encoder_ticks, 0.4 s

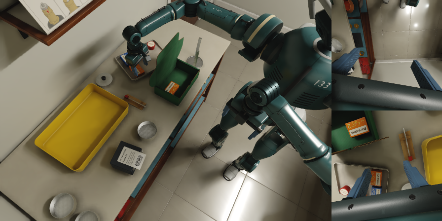R joints 73 84 -80 79 94 -89 72, 375 -567 227, -9 8 -99, 97 22 -7, 69. L joints 97 8 -77 101 -80 102 -85, 350 -40 384, 0 0 -100, 0 100 0, 110. Torso joints 486. Base. Camera 786 5 1071, -36 -33 -88, -74 67 5
2876,3007,1142,2947,3113,1039,2863,69,3153,2139,1176,3200,1136,3214,1083,110,486,0,0,2048

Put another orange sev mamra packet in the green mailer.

2796,3034,1105,2851,3091,1151,2928,69,3153,2139,1176,3200,1137,3215,1083,110,486,0,0,2048
